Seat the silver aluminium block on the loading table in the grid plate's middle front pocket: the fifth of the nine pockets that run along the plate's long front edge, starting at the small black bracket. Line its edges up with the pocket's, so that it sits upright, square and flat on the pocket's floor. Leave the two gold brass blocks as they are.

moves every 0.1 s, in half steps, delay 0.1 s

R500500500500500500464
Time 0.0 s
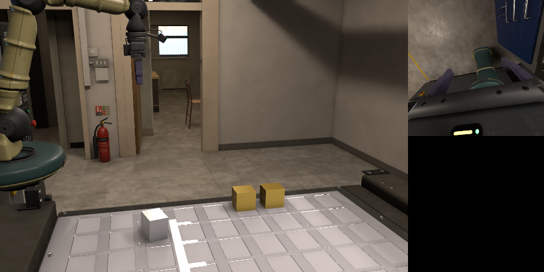C515 R442537564500600501520501402110e368472540

R502502490499506499500
R506506476497516494500
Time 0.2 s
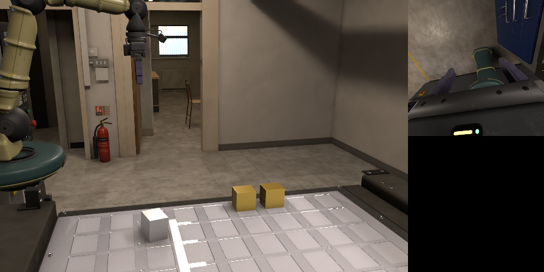C515 R442537564500600501520501402100e368472540

R508514452498522491500
R511522428496524490500
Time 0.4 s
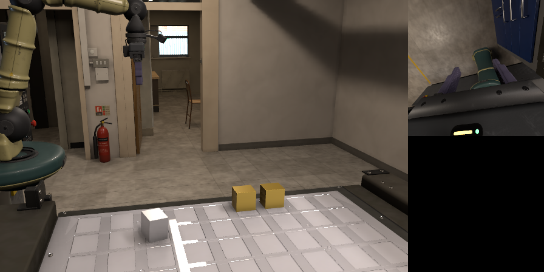C515 R443538561502600499513499401074e367471539

R516526410495524491500
R518528403495524491500
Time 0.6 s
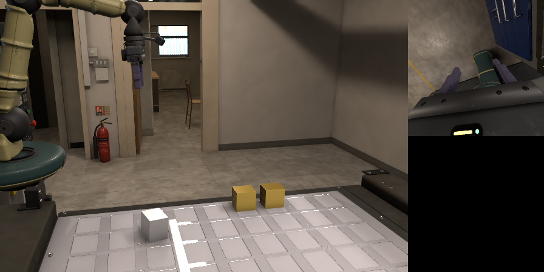C515 R445541552506600498504497400074e366471538

R518530400495524491500
R519532398495524491500
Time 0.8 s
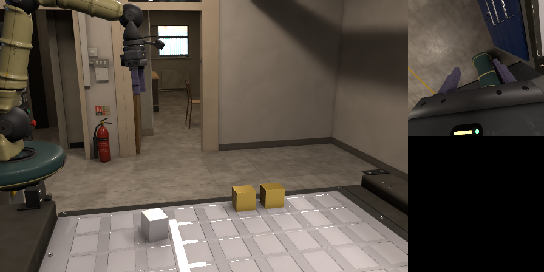C515 R447544542508600495495496400074e365471536

R519532398495522491500
R519532398495522491500
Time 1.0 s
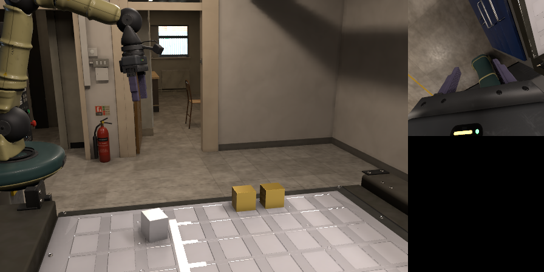C515 R449548531511599493486494401074e366471535

R517532399495524491500
R517532399496524490500
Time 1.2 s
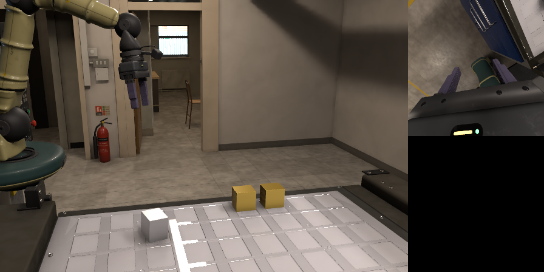C515 R451551519513599490477493403074e368471533

R517532399496524490500
R519532398495524491500
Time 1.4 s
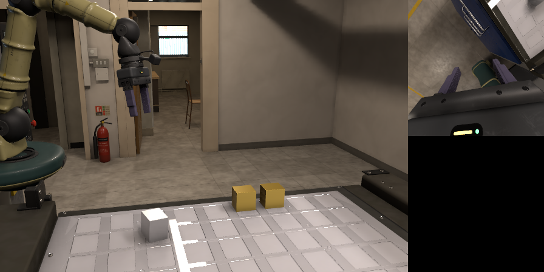C515 R453555509516598488468493405074e370472531

R520532399495524491500
R518534400495522491500
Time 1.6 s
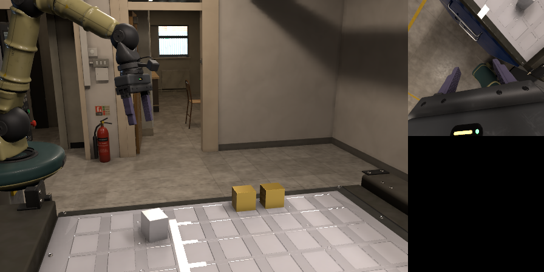C515 R455558498518597484459493409074e374473529

R517534399495522491500
R518534400495524491500
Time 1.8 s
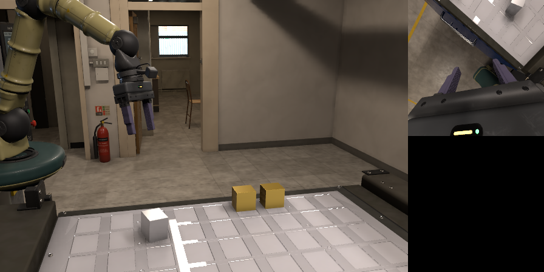C515 R457562487519596481452493413074e378475527

R518536400495524491500
R520538402495524491500
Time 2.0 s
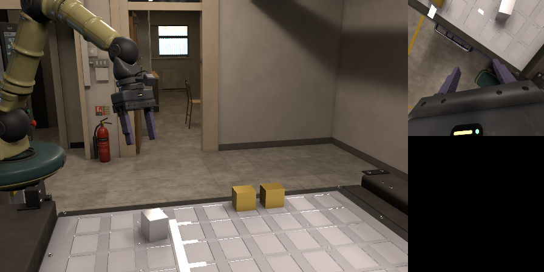C515 R459566476520595478444493418074e383477523

R520542402495524491500
R520544405496524490500
